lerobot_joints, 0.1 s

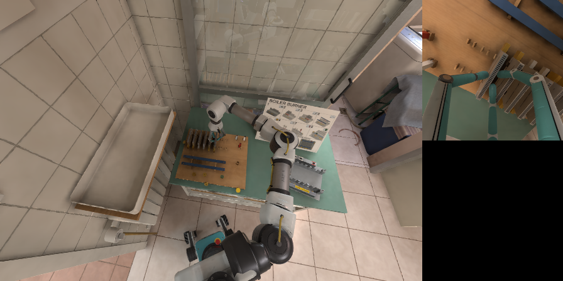R joints 101 44 -95 73 -88 87 149, 660 -254 72, 0 0 -100, 51 86 0, 21, tips 0 -16 200, 14 8 200, -15 9 199. Torso joints 244. Base. Camera 161 -33 991, 47 -18 -87, -36 -93 0
{"j1.pos": 100.6, "j2.pos": 44.3, "j3.pos": -95.2, "j4.pos": 72.8, "j5.pos": -87.8, "j6.pos": 87.3, "j7.pos": 149.4, "grip.pos": 12, "thumb_x.pos": 0.0, "thumb_y.pos": -15.7, "thumb_z.pos": 199.9, "index_x.pos": 14.5, "index_y.pos": 8.3, "index_z.pos": 199.9, "middle_x.pos": -15.4, "middle_y.pos": 9.2, "middle_z.pos": 199.4, "t1.pos": 244.3, "forward.pos": 0.0, "left.pos": 0.0, "turn_left.pos": 0.0}

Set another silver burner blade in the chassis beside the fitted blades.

{"j1.pos": 100.6, "j2.pos": 44.3, "j3.pos": -95.2, "j4.pos": 72.8, "j5.pos": -87.8, "j6.pos": 87.3, "j7.pos": 149.4, "grip.pos": 7, "thumb_x.pos": 0.0, "thumb_y.pos": -12.6, "thumb_z.pos": 199.9, "index_x.pos": 10.4, "index_y.pos": 5.8, "index_z.pos": 199.9, "middle_x.pos": -11.5, "middle_y.pos": 6.7, "middle_z.pos": 199.3, "t1.pos": 244.3, "forward.pos": 0.1, "left.pos": 0.1, "turn_left.pos": 0.0}
